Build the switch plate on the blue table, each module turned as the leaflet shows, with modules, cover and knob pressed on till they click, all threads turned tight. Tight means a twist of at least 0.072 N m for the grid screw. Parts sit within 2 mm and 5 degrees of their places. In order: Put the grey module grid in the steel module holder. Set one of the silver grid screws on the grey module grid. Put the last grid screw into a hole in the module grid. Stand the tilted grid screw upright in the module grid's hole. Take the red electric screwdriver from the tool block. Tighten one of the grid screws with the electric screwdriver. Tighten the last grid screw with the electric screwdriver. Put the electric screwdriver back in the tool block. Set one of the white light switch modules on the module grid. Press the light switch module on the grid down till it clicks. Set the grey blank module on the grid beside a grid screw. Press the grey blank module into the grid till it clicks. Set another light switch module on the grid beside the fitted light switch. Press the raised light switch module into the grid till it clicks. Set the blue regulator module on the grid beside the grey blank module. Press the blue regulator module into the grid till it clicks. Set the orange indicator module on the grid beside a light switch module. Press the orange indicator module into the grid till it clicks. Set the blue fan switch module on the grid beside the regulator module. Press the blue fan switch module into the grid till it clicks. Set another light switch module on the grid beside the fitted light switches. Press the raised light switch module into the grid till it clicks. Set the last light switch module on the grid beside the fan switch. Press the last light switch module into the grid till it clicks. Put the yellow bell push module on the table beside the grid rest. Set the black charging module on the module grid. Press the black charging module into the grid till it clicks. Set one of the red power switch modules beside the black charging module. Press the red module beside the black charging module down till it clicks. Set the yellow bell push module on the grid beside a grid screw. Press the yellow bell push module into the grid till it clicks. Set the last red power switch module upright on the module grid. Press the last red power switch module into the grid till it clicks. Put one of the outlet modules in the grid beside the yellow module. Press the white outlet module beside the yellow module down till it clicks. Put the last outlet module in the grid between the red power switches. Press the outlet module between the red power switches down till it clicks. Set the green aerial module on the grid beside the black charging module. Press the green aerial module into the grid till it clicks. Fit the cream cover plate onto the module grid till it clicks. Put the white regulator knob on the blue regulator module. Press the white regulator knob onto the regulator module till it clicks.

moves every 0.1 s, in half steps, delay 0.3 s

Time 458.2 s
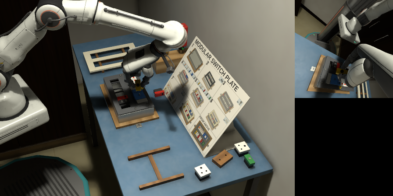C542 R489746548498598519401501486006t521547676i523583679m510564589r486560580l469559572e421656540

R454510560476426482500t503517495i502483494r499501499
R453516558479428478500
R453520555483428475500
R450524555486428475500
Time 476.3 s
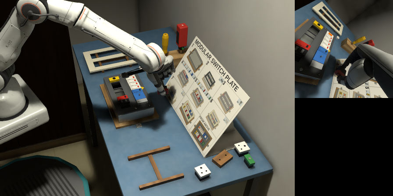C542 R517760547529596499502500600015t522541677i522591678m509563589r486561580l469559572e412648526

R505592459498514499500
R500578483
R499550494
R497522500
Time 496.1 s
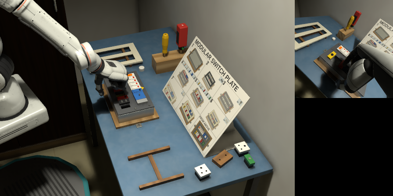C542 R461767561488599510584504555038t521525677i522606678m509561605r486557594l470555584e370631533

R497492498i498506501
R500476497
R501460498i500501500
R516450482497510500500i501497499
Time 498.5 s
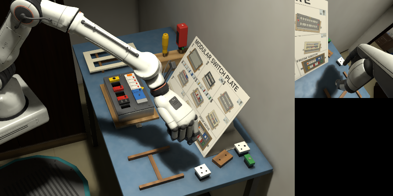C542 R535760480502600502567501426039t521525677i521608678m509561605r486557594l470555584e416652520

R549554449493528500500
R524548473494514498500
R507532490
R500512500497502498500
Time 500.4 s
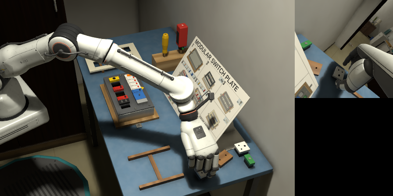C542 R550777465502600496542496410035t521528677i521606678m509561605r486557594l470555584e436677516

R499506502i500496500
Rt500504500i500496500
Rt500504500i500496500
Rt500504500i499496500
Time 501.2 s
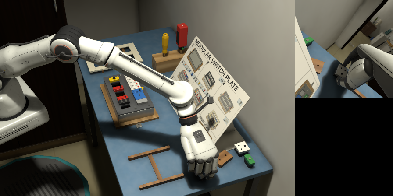C542 R550781465501600496543496410024t521536677i521600678m509561605r486557594l470555584e436678516

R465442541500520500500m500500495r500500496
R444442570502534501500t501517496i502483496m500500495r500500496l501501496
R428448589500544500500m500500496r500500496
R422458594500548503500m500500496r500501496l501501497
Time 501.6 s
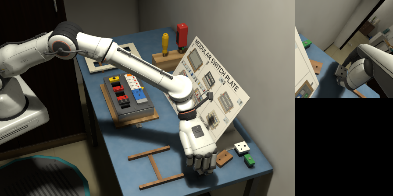C542 R547773468502600496536496407021t521537676i522598678m509561600r486557590l470556581e434672518

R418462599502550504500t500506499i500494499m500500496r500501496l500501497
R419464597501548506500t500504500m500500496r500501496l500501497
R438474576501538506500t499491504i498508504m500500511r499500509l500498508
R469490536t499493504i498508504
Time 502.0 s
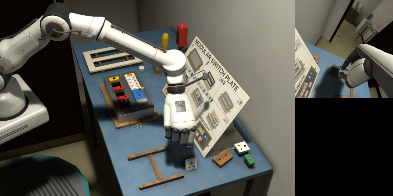C542 R531763488502600496502496400000t522554672i524581674m509561595r486557585l470557577e427662529

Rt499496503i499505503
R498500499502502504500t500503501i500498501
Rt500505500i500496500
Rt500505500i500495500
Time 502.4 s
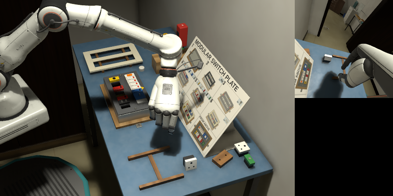C542 R523760498500600495486495401005t521548676i522588678m509561605r486557593l470555584e426660533

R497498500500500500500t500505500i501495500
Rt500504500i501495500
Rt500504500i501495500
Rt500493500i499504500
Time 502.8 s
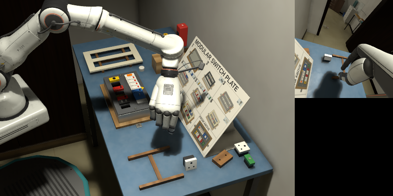C542 R523760498499600495485495401000t521554677i522582678m509561605r485557594l470555585e426661533

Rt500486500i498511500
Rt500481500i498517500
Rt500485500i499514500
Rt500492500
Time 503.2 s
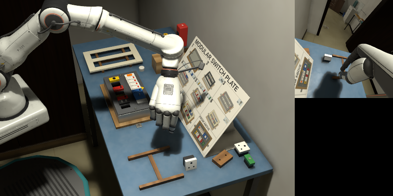C542 R523760498500600495485495401001t522550677i522584678m509561606r485557594l470555585e426661533

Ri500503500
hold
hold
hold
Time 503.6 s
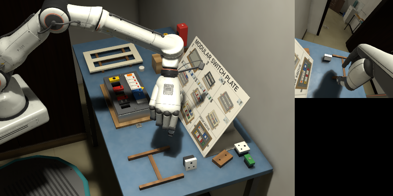C542 R523760498499600495485495401022t521536677i522597678m509562606r485557594l470555585e426661533

hold
R498478499t500496500i500504500
R500458497500494497500t500491500i500509500
R504442488499472492500t500491500i500509500
R506440477499452487500
R508448471502440484500
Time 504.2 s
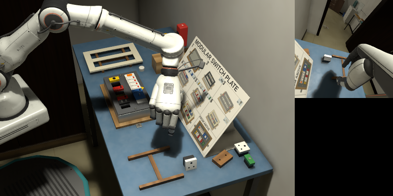C542 R523756497500600495487495401027t521532677i522601678m509562606r485557594l470555585e425659533

R512460469504434481500t500499500
R512472469507436480500
R512480469509436481500
R511488471509444484500
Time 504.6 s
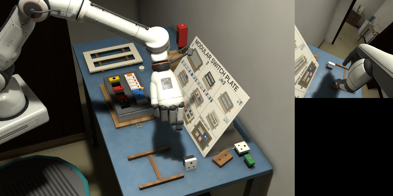C542 R527746492512599499528496404036t521527677i522606678m509561606r485557594l470555585e409646529

R509492474507456487500
R507498480507464490500
R506502485507472490500
R506504485506478492500
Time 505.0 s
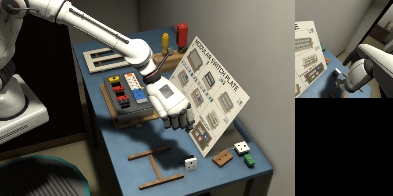C542 R530744487519597512564497424036t521526677i522607678m509561606r485557594l470555585e400641523

R505506486505478494500
R504508488506478495500
R504510488506480495500
R507510487506480495500
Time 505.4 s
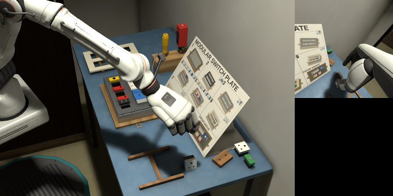C542 R532745484520596519578496438036t521526677i522607678m509561606r485557594l470555585e401642519

R507516487506476495500
R508518486508472496500
R512526484511466495500
R515536479512460494500
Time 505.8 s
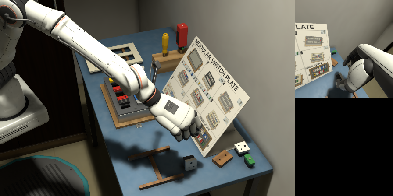C542 R533748482519595526587496451036t521526677i522607678m509561606r485557594l470555585e404645514

R516546475515454493500
R516546475514456495500
R516548477514458498500
R516544482514460498500
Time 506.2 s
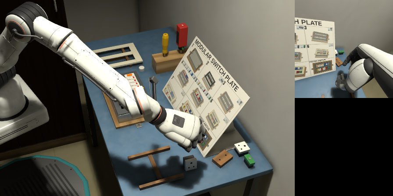C542 R536755478511592538598497479036t521526677i522607678m509561606r485557594l470555585e413656502

R511544481514466498500
R509540484511472498500
R508538489508478499500
R506538492507480500500
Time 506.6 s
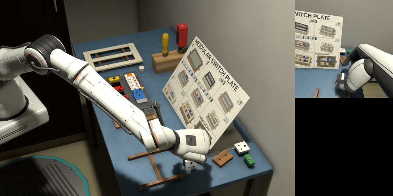C542 R539765474498588547600497509036t521526677i522607678m509561606r485557594l470555585e425678490

R502540494504486501500
R501538496503492500500
R500520500
hold
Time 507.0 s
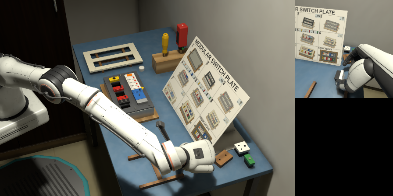C542 R540774472491586550597497524036t521526677i522607678m509561606r485557594l470555585e431700484

R499496502
R497498500500500500500
hold
hold
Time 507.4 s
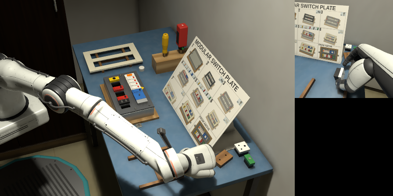C542 R540776472490586551597496525036t521526677i522607678m509561606r485557594l470555585e432704484

R497508500
R497518500
R499522502
R499520502
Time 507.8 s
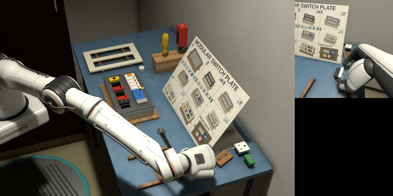C542 R540777472490586551597496526036t521526677i522607678m509561606r485557594l470555585e432705483

R499516502
R497512500
R497506500
hold
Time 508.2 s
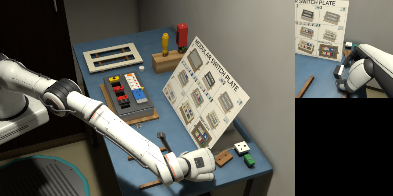C542 R541782472490585551597496526036t521526677i522607678m509561606r485557594l470555585e432708483

hold
Rt500503500i500497500
Rt500506500i500495500
Ri500495500
Rt500505500i499494500
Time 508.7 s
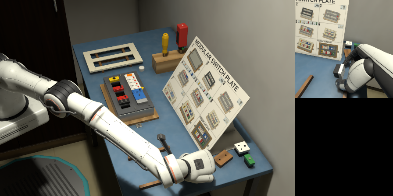C542 R540783472490585551597496525036t521527677i522606678m509561606r485557594l470555585e432709483

Rt500504500i499494500
Rt500504500i500494500
Rt500504500i500493500
Rt500499500i500498500
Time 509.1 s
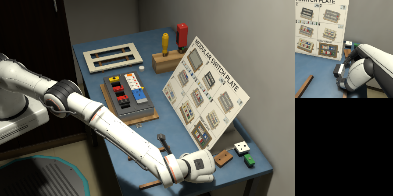C542 R540783472490585551597496525026t521533677i521599678m509561605r485557594l470555585e432709483

Rt500505499i500493498m500500499r500500499l500500499
Rt501512497i502487496m500500496r500500496l501500496
Rt501518496i502484496m500499495
Rm500500495r500500496l501501496
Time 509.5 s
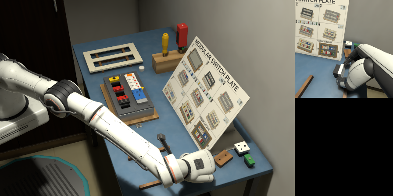C542 R540783472490585551597496525024t521534677i521596678m509561605r486557594l470555584e432709483

Rm500500495r500500496l501501496
Ri502484496m500500495r500501496
Rm500500496r500501496l501501497
Rm500500496r500501496l500501497
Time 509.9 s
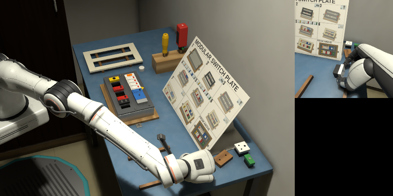C542 R540783472490585551597496525021t521536676i522595678m509561599r486557588l470556579e432709483

Rm500500496r500501496l500501497
Rt502516496m500500496r500501496l500501497
hold
Rm500502498r500502497l500501498
